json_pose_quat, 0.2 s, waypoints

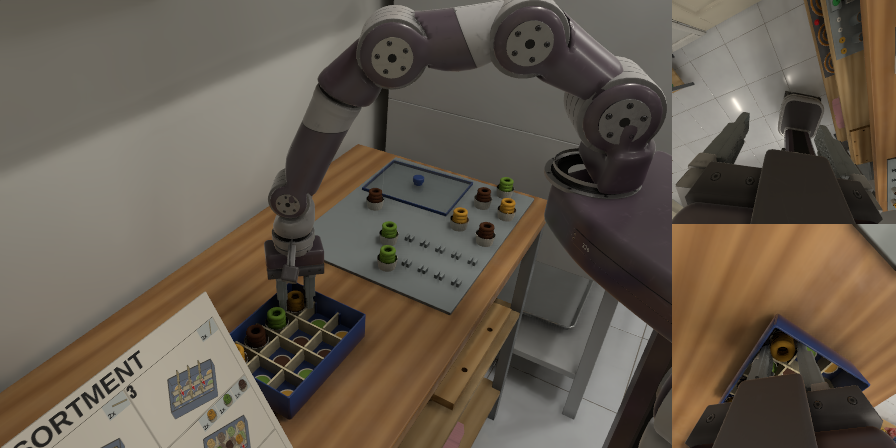R 438 -413 44, 1 -1 -100, -97 23 -1, 36. L 426 231 267, 0 0 -100, 0 -100 0, 94. Base. Camera 682 311 727, -34 -76 -56, -91 40 0
{"right": {"position": [0.438, -0.413, 0.044], "rotation": [0.000, 0.620, -0.784, 0.005], "gripper": 0.036}, "left": {"position": [0.426, 0.231, 0.267], "rotation": [0.001, -1.000, 0.000, 0.001], "gripper": 0.094}, "base": [0.000, 0.000, 0.000]}

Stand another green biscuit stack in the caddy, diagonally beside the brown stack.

{"right": {"position": [0.438, -0.414, 0.059]}}
